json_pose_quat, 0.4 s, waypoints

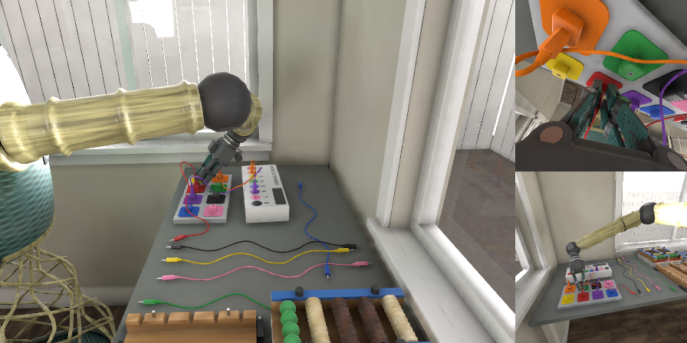R 621 131 62, -65 10 -76, -12 -99 -4, 11. Camera 391 -962 574, 34 85 -41, 93 -38 -2
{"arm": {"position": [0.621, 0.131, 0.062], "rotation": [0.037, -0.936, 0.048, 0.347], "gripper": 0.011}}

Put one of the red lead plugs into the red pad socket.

{"arm": {"position": [0.621, 0.131, 0.052], "rotation": [0.035, -0.939, 0.048, 0.340], "gripper": 0.000}}
